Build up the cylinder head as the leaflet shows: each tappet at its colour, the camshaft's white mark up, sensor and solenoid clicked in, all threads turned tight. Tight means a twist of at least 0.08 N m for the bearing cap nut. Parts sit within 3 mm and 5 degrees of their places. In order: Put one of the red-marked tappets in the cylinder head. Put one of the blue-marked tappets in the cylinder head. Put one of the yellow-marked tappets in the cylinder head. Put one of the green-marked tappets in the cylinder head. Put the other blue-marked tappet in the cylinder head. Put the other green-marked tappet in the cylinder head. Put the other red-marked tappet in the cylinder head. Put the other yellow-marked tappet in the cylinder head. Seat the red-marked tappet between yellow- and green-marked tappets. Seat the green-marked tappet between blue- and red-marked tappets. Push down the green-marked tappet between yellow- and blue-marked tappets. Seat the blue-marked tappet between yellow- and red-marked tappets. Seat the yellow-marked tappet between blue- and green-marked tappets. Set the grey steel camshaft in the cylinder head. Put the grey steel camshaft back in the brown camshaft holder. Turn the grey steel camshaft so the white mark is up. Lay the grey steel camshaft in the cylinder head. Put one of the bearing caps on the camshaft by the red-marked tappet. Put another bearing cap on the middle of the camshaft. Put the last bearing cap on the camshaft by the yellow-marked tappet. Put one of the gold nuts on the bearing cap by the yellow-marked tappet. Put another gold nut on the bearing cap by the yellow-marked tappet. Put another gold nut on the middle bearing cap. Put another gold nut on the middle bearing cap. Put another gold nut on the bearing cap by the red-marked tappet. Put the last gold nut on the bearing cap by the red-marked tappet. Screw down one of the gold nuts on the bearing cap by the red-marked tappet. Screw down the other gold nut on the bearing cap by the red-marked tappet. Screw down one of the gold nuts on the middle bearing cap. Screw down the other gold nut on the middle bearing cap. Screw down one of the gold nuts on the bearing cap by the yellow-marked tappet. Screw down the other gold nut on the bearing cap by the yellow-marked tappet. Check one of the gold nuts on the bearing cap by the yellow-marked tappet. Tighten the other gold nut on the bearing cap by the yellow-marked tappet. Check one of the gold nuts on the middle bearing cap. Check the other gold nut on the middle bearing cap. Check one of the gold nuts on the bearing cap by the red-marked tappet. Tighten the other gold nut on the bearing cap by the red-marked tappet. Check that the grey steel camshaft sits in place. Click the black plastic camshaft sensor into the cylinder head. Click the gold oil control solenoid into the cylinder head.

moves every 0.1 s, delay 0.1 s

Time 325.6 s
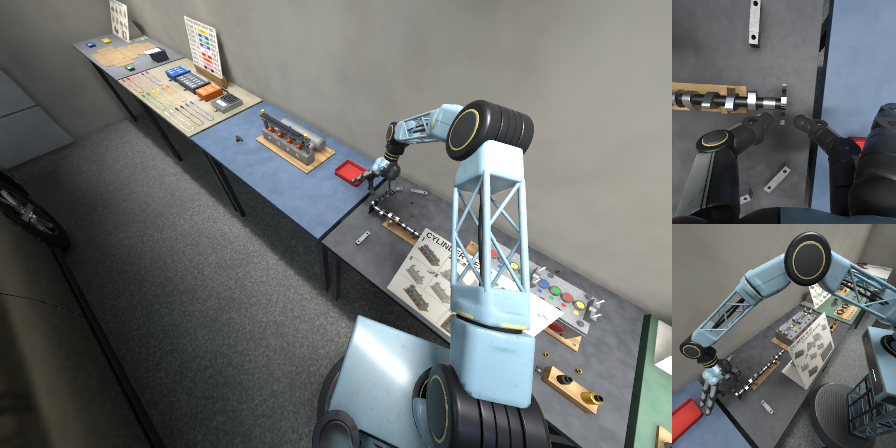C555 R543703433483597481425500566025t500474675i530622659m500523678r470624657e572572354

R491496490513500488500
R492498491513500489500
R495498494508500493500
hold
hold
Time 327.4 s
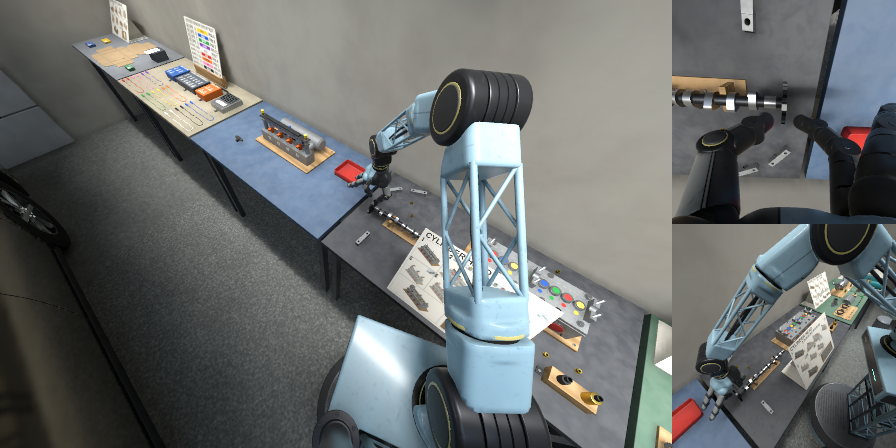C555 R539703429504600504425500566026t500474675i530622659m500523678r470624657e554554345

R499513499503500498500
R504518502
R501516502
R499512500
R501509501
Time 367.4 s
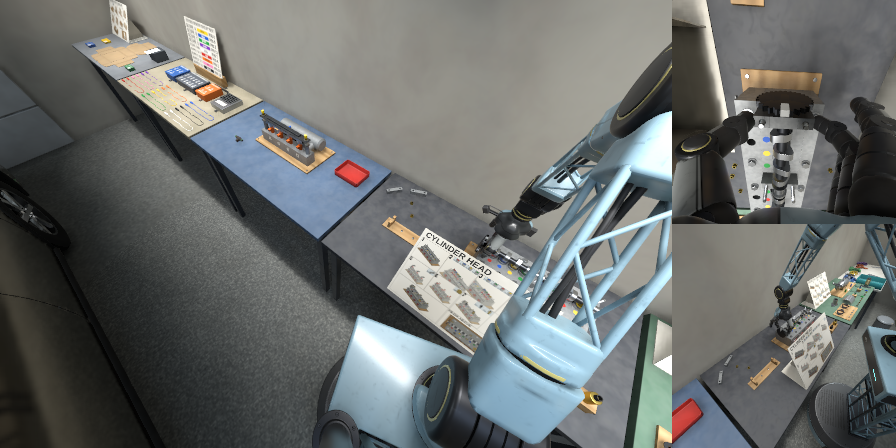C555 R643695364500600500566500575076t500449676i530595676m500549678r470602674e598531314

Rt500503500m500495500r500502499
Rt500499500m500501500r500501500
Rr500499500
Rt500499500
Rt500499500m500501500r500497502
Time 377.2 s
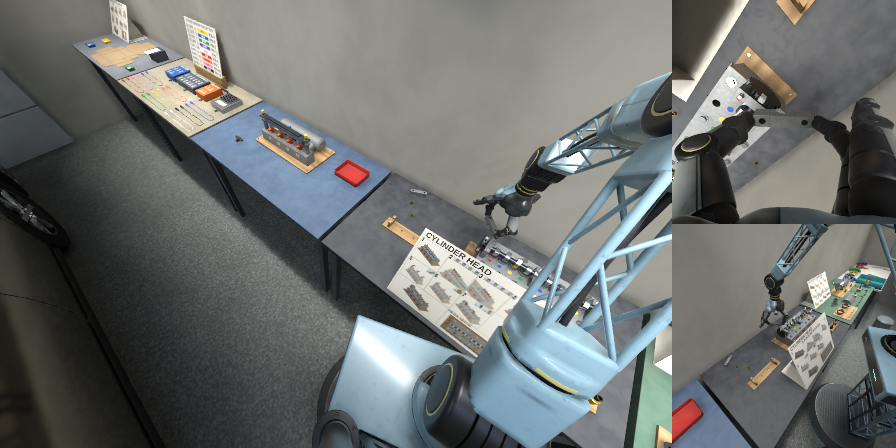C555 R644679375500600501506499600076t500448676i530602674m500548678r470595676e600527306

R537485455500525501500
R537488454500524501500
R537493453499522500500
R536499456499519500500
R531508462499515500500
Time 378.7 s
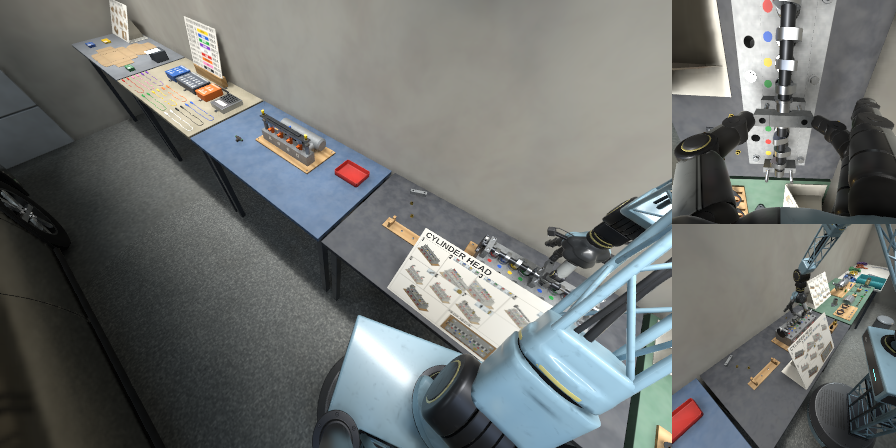C555 R677685335500600500566500575076t500448676i530602674m500548678r470595676e613527295

R500500500
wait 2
R500501499500501500500
R500503499
R500504499500501500500
R500504500
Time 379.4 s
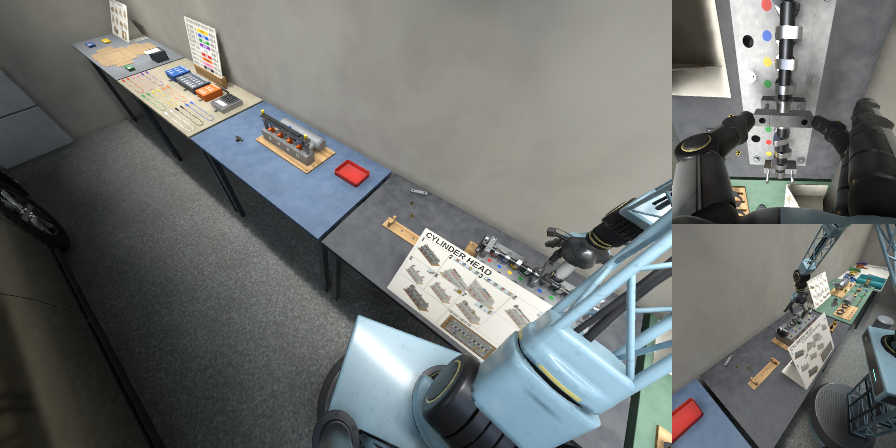C555 R677686334500600500567500574076t500448676i530602674m500548678r470595676e614527295

R500504500
R500504500
R500504500
R500504500
hold
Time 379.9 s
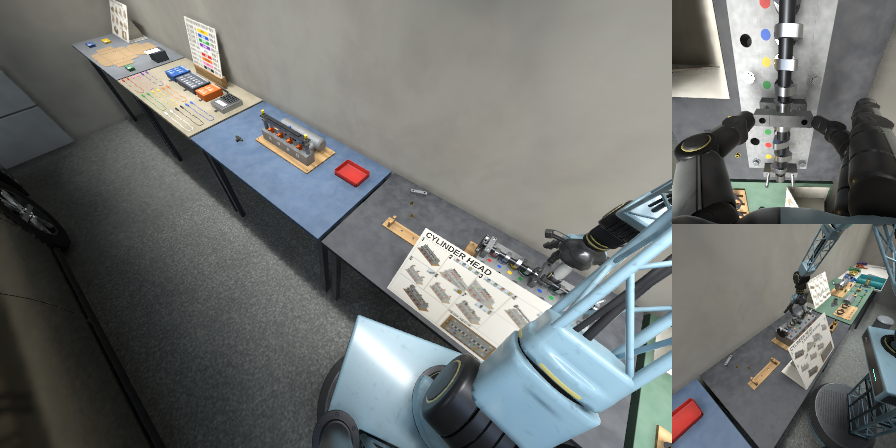C555 R677689334500600500567500574076t500448676i530602674m500548678r470595676e615529296

hold
hold
R500503499
R500507500
R500508500
R500508500
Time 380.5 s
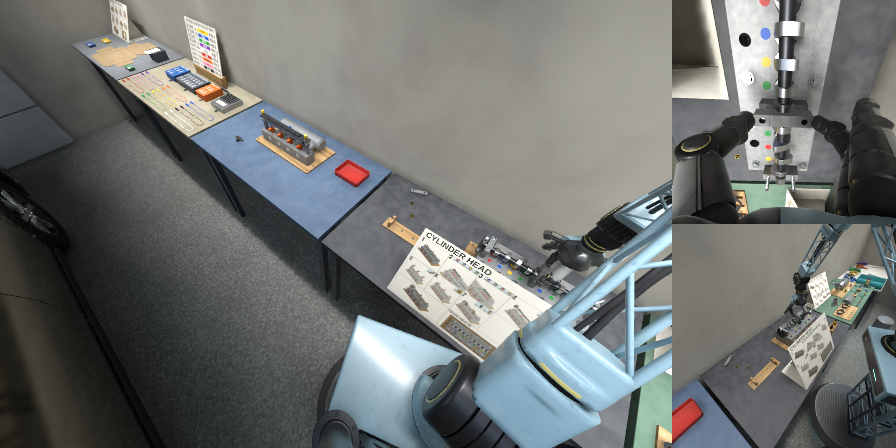C555 R677690334500600500567500574076t500448676i530602674m500548678r470595676e616530297

R500507499
R500507500
R500505500
R500503500
hold
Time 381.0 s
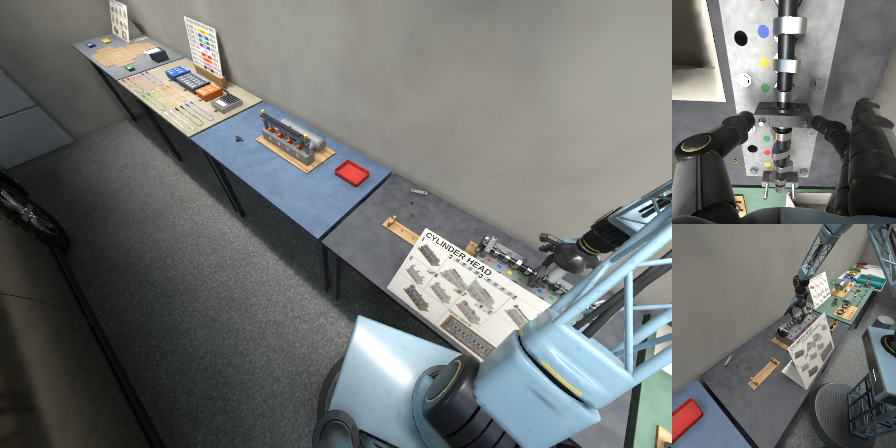C555 R677694334500600500567500574076t500448676i530602674m500548678r470595676e618532298

R500501500
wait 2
Rt500510499i500505497m500485498
Rt500503500i500502499m500495500
Rt500499500i500501500m500501500
Ri500499500
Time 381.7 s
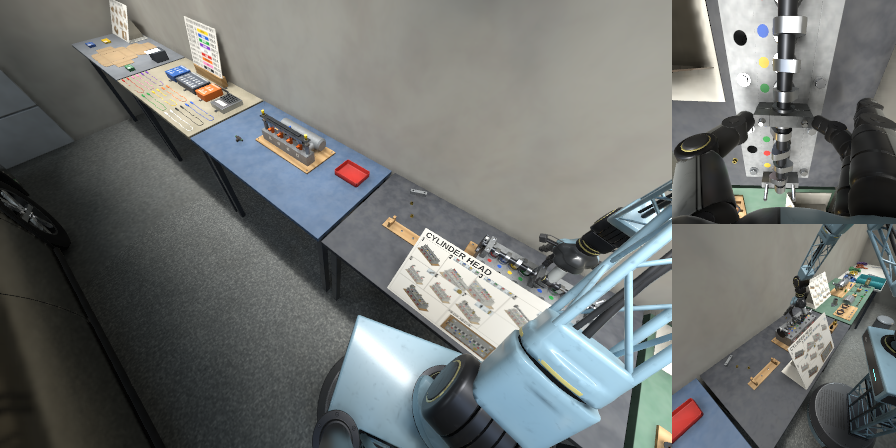C555 R677695334500600500567500574078t500448676i530603673m500549678r470595676e618532298

Rt500499500
Ri500497502m500501500
Rt500497500i500501500m500504500r500505498
Rt500493500i500510494m500508500r500513494
Rt500492500i500511493r500517491
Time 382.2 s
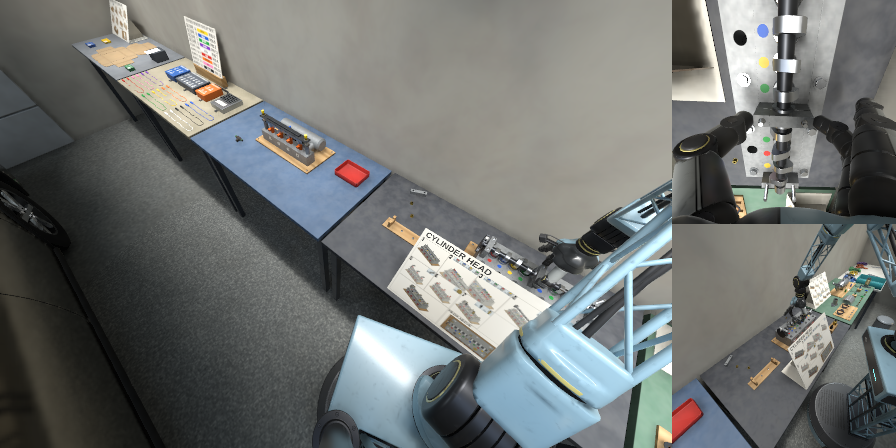C555 R677695334500600500567500574084t500445676i530602674m500552678r470598675e618532298

Rt500496500i500515489r500516490
Ri500509493r500515489
Ri500507494r500512491
Ri500508493r500508493
Ri500507494
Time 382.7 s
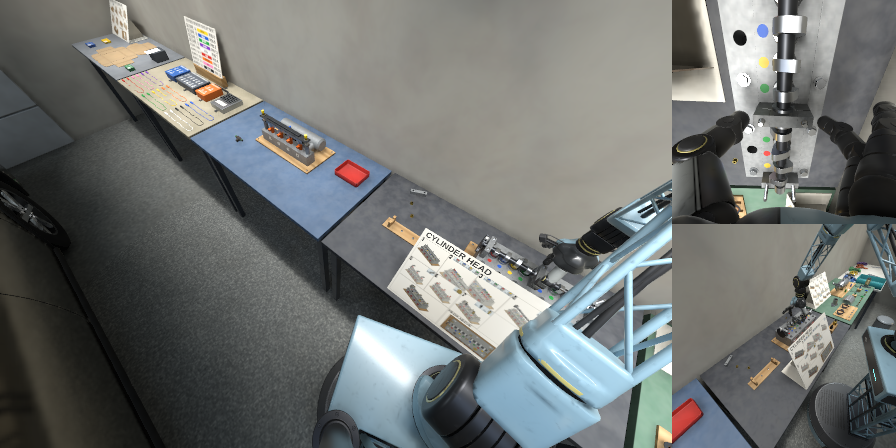C555 R677695334500600500567500574094t500440676i530618663m500558678r470622659e618532298

Rr500501499
Rr500505496
Ri500501499r500505496
R500499500i500501499
R499492501
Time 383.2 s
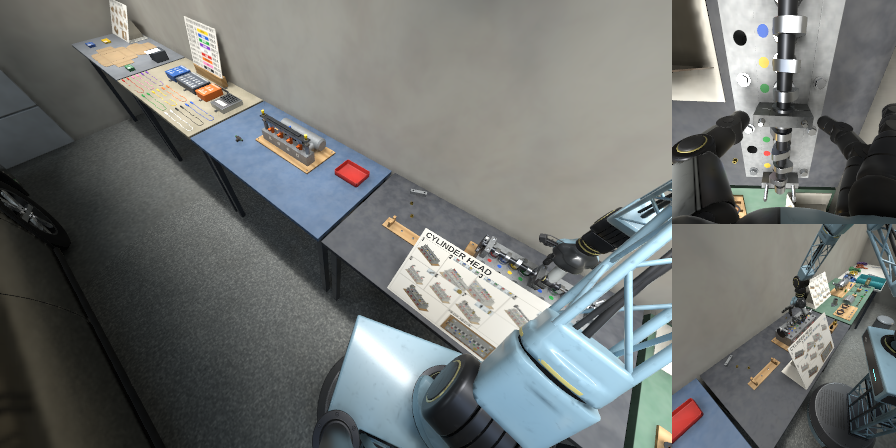C555 R677695334500600500567500574094t500440676i530624657m500558678r470625657e618532298

R498483502t500498500m500502500
R495474508500498500500t500497500m500503500
R490470516500495500500
R482472531499491500500r500502498
R474479542499486500500
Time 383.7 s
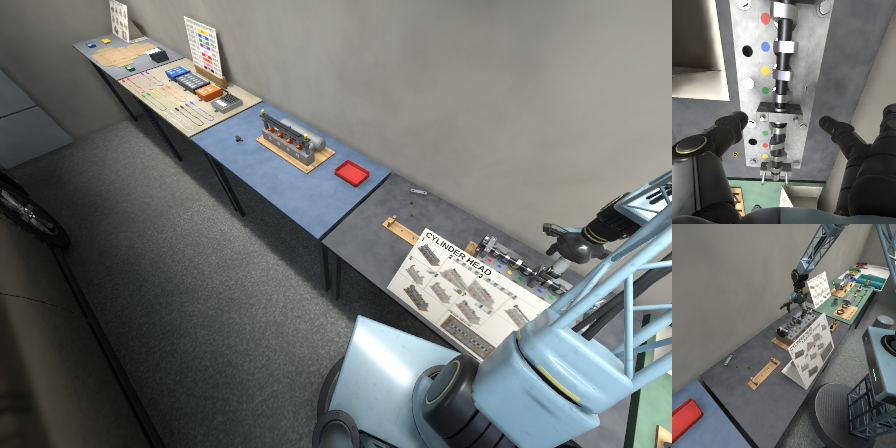C555 R674683340500600501563500577099t500438676i530625657m500560678r470623658e612527296

R470489550499482499500
R469498552499479499500
R469504552499477499500
R469508552500475499500
R469511551500474498500
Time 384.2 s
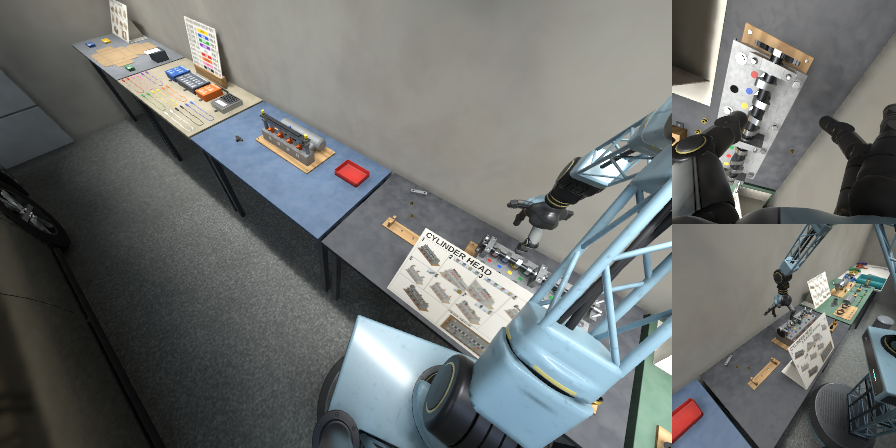C555 R658680367502600499530500595099t500438676i530625657m500560678r470623659e603527304

R470513551500473498500
R470514551501472498500
R470515550501471498500
R470515550501471498500
R469515551501471498500
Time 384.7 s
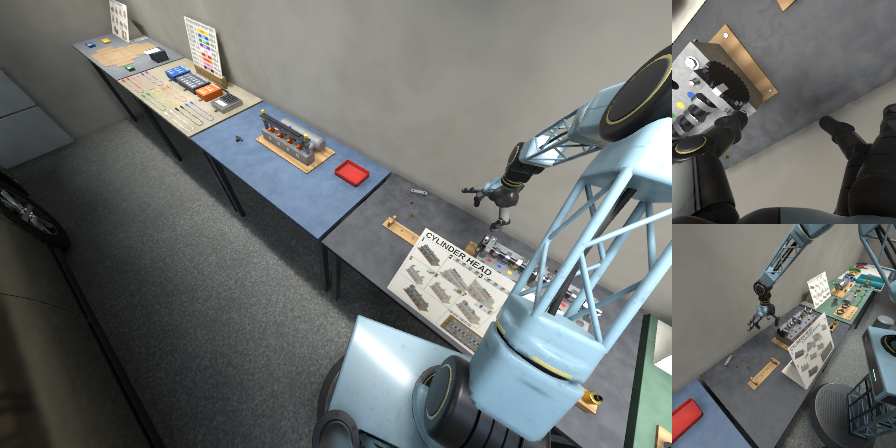C555 R641688394505600501478501597099t500438676i530625657m500560678r470623659e601536318

R470515550502472498500
R470514549502472498500
R471514549502472498500
R470515550502473498500
R470515551503475499500
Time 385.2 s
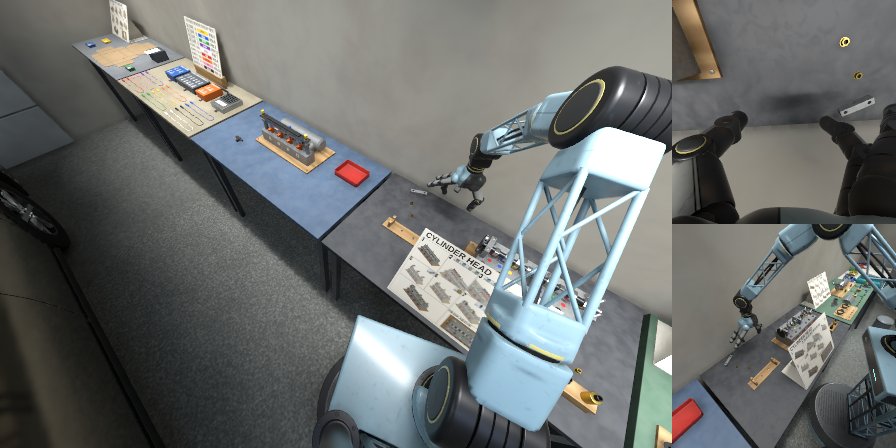C555 R625696422507600505431501572099t500438676i530625657m500560678r470623659e599549331

R471515551503477499500
R471515550502478499500
R471516548502480500500
R475517542502485500500
R480518536502489500500
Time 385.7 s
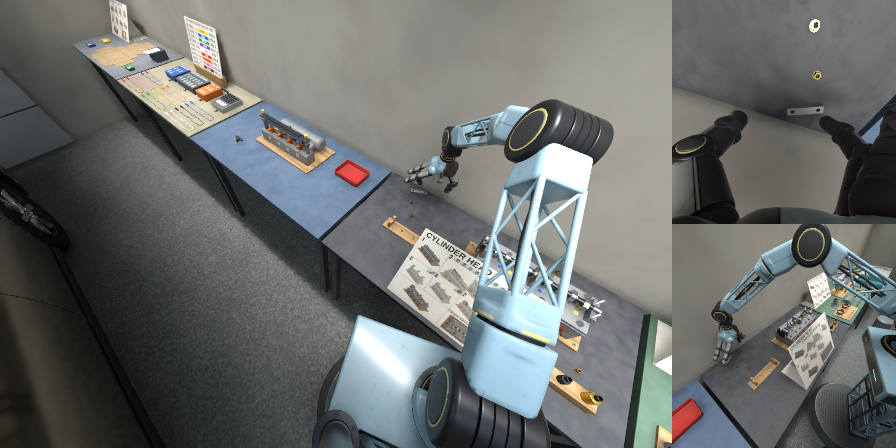C555 R609704448504599510408500538099t500438676i530625657m500560678r470623659e598568345

R484520527502492500500
R489521518501495500500
R495518510
R498514504501499500500
R500507501
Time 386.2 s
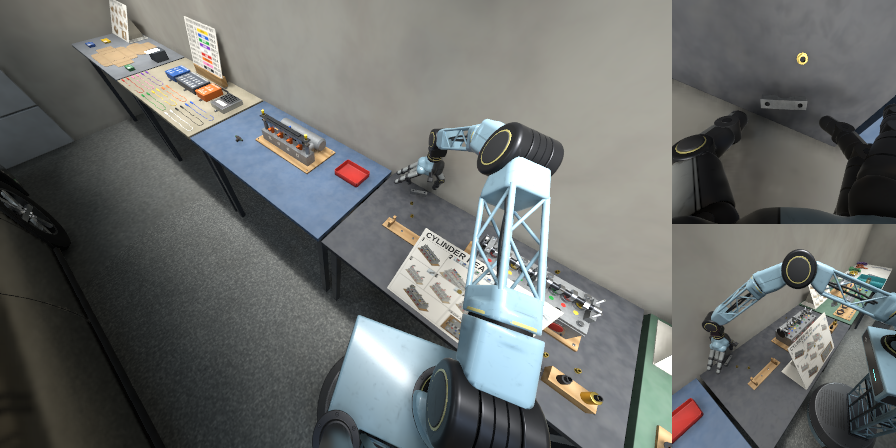C555 R602714460503599511404500528099t500438676i530625657m500560678r470623659e594584353

R500503500
hold
hold
hold
R500499499
hold
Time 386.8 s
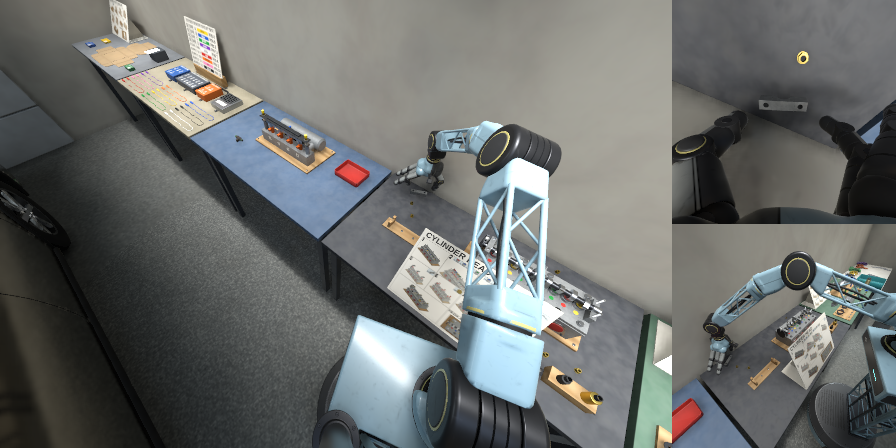C555 R602716460503599512404500527099t500438676i530625657m500560678r470623659e594586353

hold
hold
R500510501494500501500
R500519502488500503500
R500525502490500503500
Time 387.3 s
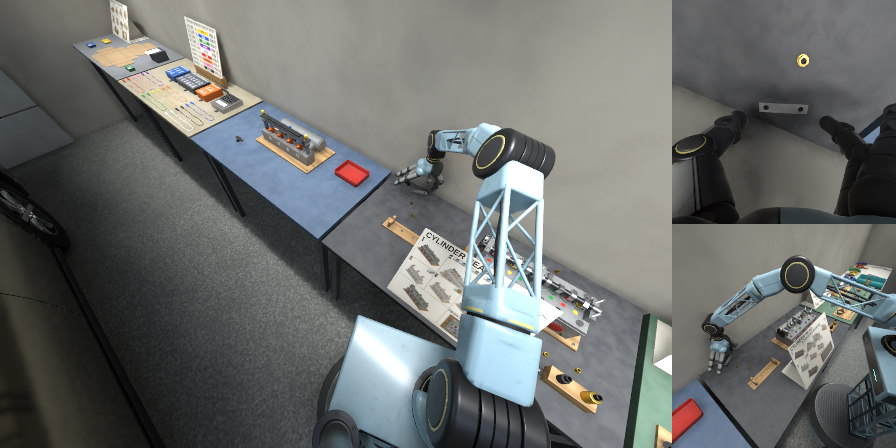C555 R602718460502600506404500528099t500438676i530625657m500560678r470623659e594589355

R500522501
R500514499
R500509500
R500504500
hold
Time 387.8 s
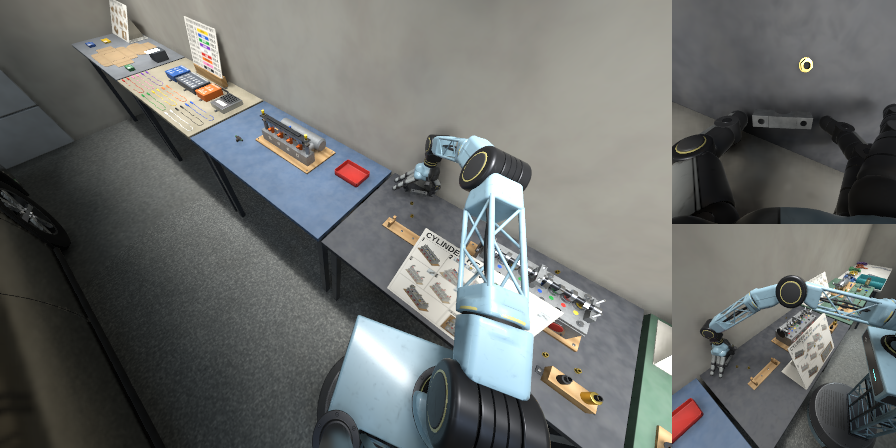C555 R602727460500600500404500527099t500438676i530625657m500560678r470623659e593603358

hold
Rt500503500m500498500r500502498
Rt500506500m500494500
Rt500509500m500491500
Rt500510500m500489500
Rt500508500m500490500
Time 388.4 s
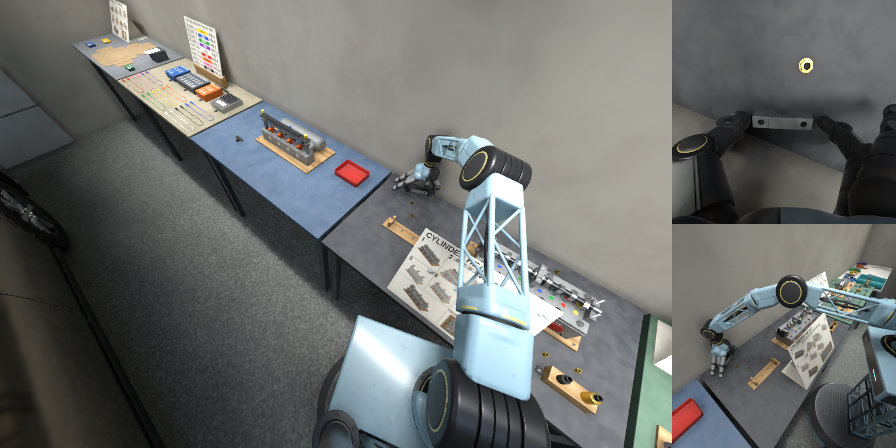C555 R602727460500600500404500527089t500442676i530625657m500555678r470622659e593603358

Rt500506500m500495500
R500500500t500500499
Rt500505499i500496504m500490499r500500499
Rt500509499i500493506m500483498r500496503
Rt500511499i500493506m500481497r500493506
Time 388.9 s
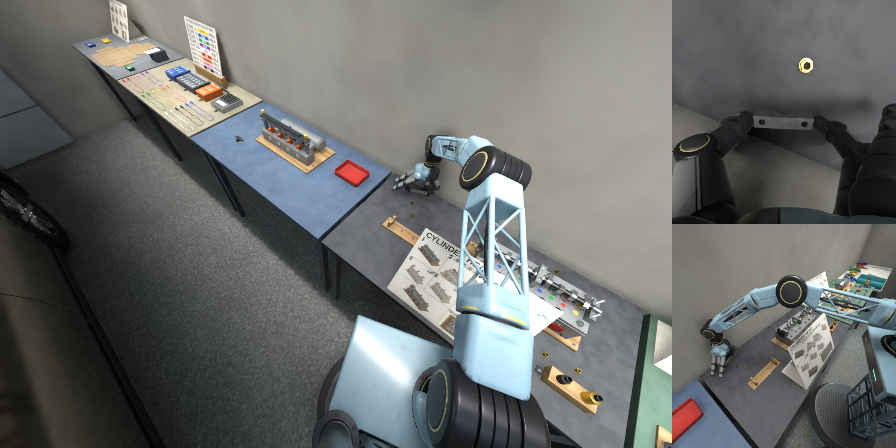C555 R602727460500600500404500527078t500447675i530623658m500548678r470620661e593603358

Rt500514499i500492506m500480497r500494505
Ri500492506r500495503
Ri500492506r500496503
Ri500492505r500498501
Ri500492505
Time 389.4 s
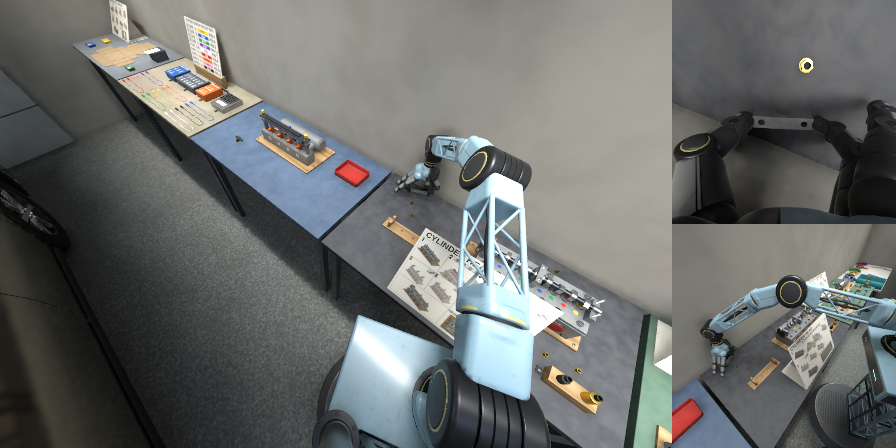C555 R602727460500600500404500527076t500448676i530611668m500547678r470608671e593603358

R501498500i500492504
R502492498500501500500i500492504r500496502
R504485494i500493503r500494503
R510480484500503500500i500493503r500494503
R517480474500506500500r500494503
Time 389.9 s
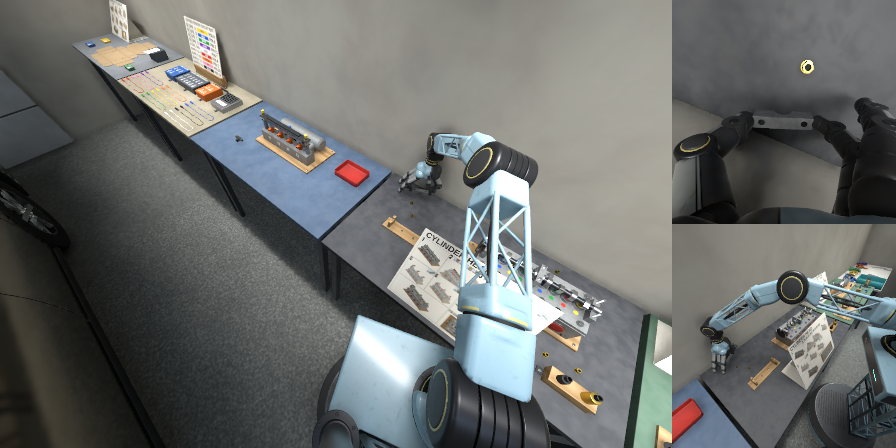C555 R604723458500600500404500529076t500448676i530599674m500547678r470604672e594599357

R525480465500509500500r500494503
R531482457500511501500
R533483452500514501500r500495502
R534484451499515500500
R533484451499516500500
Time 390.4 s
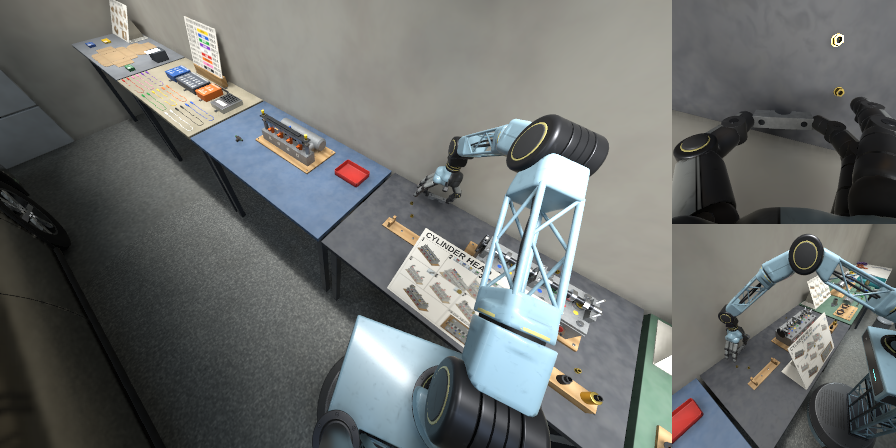C555 R618713437500600501412500548076t500448676i530595676m500547678r470596676e603576346

R534484451499518500500
R535484451499519501500
R534484452499520501500
R533484452499521501500
R533483452499521500500
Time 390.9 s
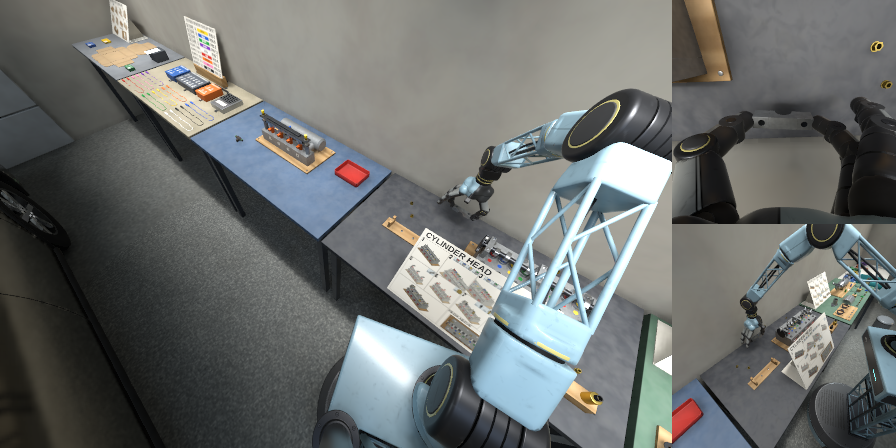C555 R637705410500600501434499575076t500448676i530595676m500547678r470595676e611557331

R534484451499521500500
R534484452499522500500
R534484452499522500500
R534484452499522500500
R533484451500522501500
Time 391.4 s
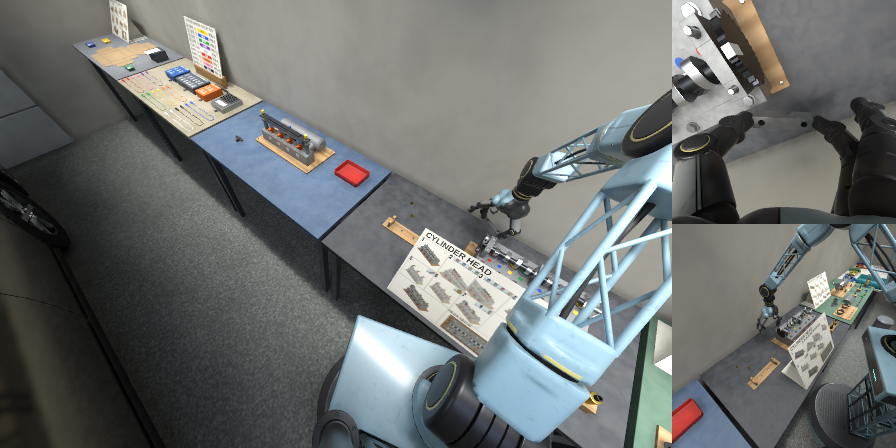C555 R655696384500600501470500595076t500448676i530595676m500547678r470595676e615543316

R533484451500522501500
R533484451499522500500
R533485452499521500500
R533484453499521500500
R534484451499521500500
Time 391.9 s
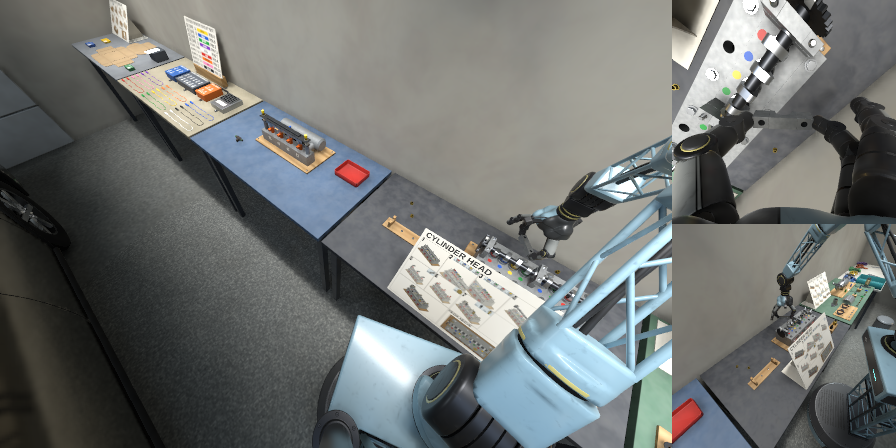C555 R674687358500600501511499599076t500448676i530595676m500547678r470595676e618534301

R534484451499520500500
R534484452500518500500
R534484451500517500500
R533485451500517500500
R533488452499516500500
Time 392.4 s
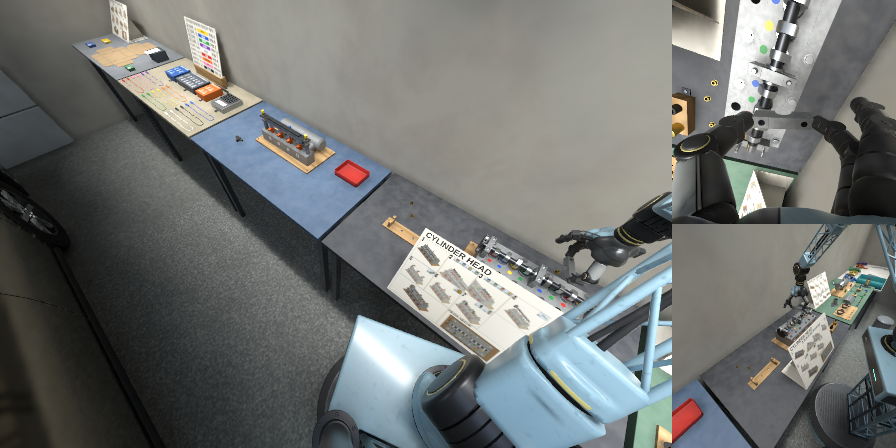C555 R692679331500600501546499589076t500448676i530595676m500547678r470595676e621528289

R532492453499514500500
R530499457499511500500
R526506463500509500500
R518514474500506500500
R512519484500504500500
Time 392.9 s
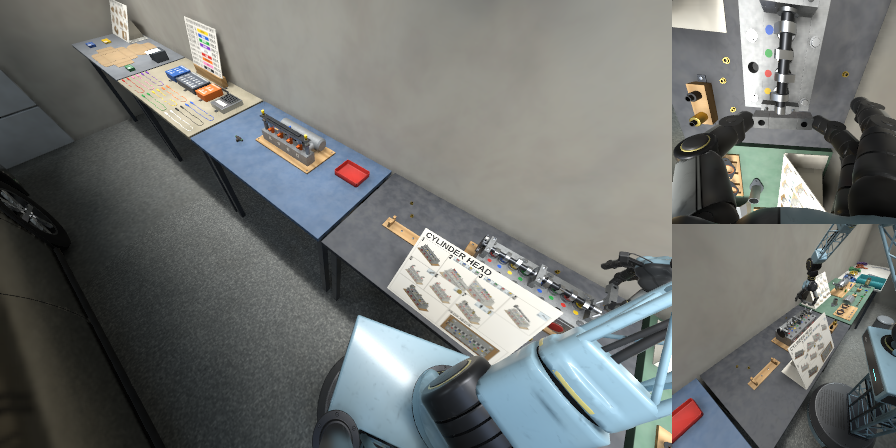C555 R708678308500600500565500576076t500448676i530595676m500547678r470595676e627529280

R506518492
R502514497e505507506
R500507499e501503506
Re500501502
hold
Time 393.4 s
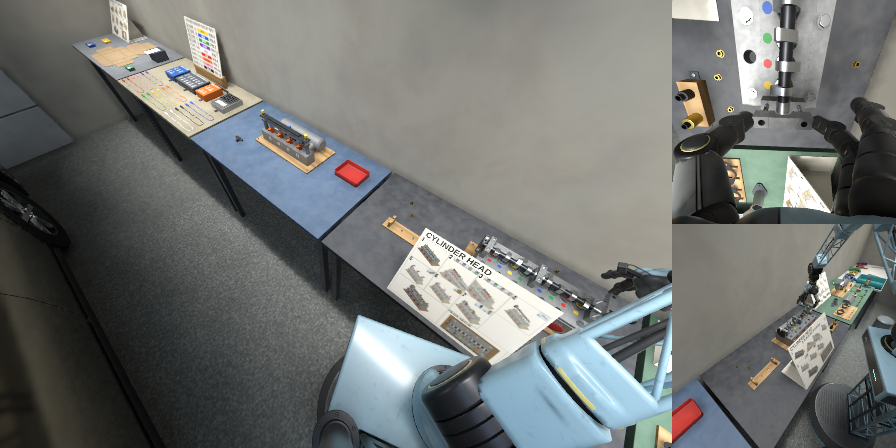C555 R710685305500600500566500575076t500448676i530595676m500547678r470595676e632534281

hold
hold
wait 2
R499502500500501500500
R499504501
R499505501
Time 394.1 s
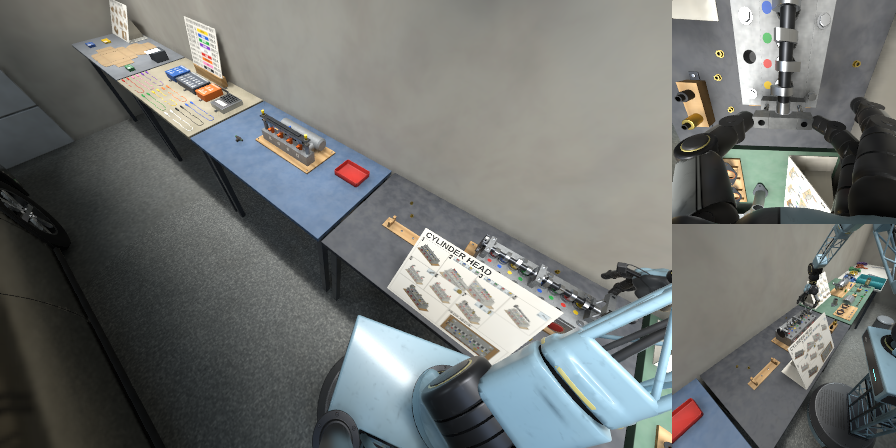C555 R710686305500600500567500574076t500448676i530595676m500547678r470595676e632533281

R500504500
R500504500
R500504500
R500504500
R500504500
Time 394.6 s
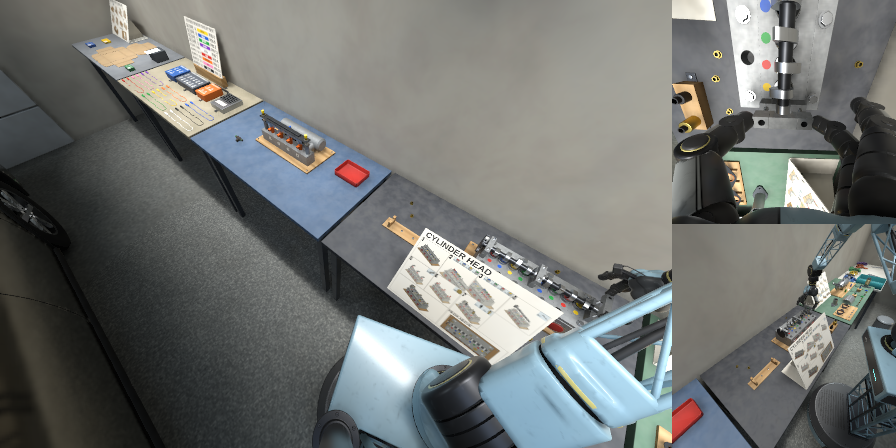C555 R710688305500600500567500574076t500448676i530595676m500547678r470595676e633535281

hold
hold
hold
R500503500
R500507500
R500509500
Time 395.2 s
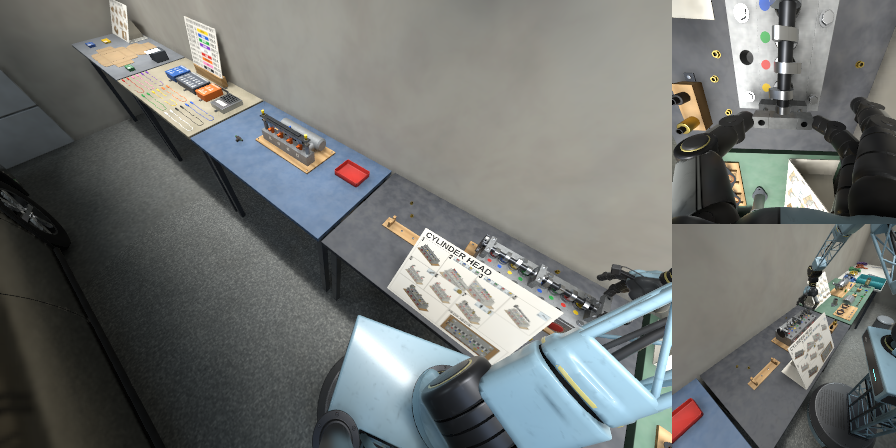C555 R710690306500600500567500574076t500448676i530595676m500547678r470595676e634536282

R499508500
R499506500
R500506500
R500505500
R500504500
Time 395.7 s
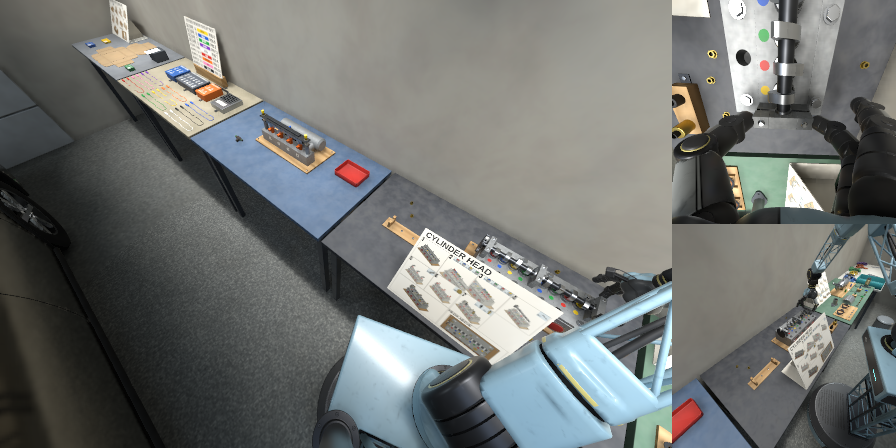C555 R710694305500600500567500574076t500448676i530595676m500547678r470595676e636538283

hold
hold
hold
Rt500510499m500485498
Rt500503500m500495500
Rt500499500m500501500
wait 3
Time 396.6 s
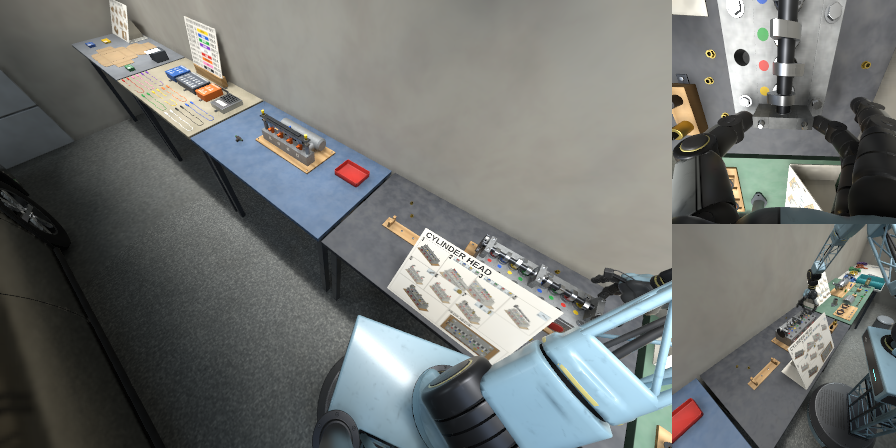C555 R710695305500600500567500574080t500446676i530595676m500549678r470595676e637538283

hold
R500493500t500487500i500529482m500496500r500529482
R500486500t500490501i500524486m500490500r500524485
R500481500t500496501i500509495m500486499r500509494
R500481500t500502499i500509492m500512500r500509492
R500484500t500505499i500508493m500517500
